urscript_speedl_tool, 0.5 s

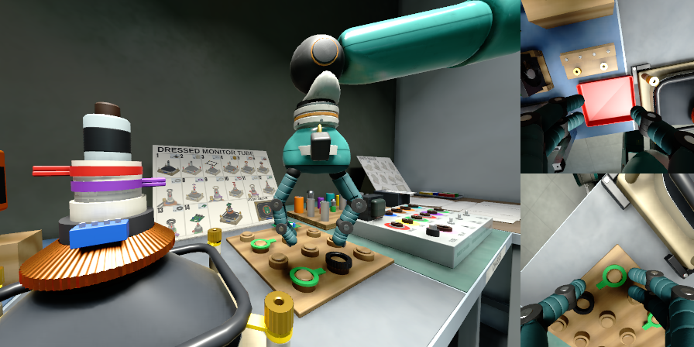R 78 95 248, 0 100 0, -98 0 19, 49, tips 0 -34 146, 12 32 147, -12 32 147. L -361 -33 120, 0 100 0, 96 0 28, 53, tips 0 36 145, 12 -34 146, -12 -35 147. Base. Head -7 2. Camera 195, 0 4 100, 100 0 0

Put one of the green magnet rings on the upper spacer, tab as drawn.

speedl(in_tool([-0.041, 0.026, 0.056, 0.00, -0.01, 0.26]), a=5) # right
rq_move(155) # right
set_thumb([0.000, 0.000, 0.000]) # right
set_index([0.000, 0.000, 0.000]) # right
set_middle([0.000, 0.000, 0.000]) # right
speedl(in_tool([0.000, 0.000, 0.000, 0.00, 0.00, 0.00]), a=5) # left
rq_move(146) # left
set_thumb([0.000, 0.000, 0.000]) # left
set_index([0.000, 0.000, 0.000]) # left
set_middle([0.000, 0.000, 0.000]) # left
set_base([0.000, 0.000, 0.000])
set_head([0.00, 0.00])
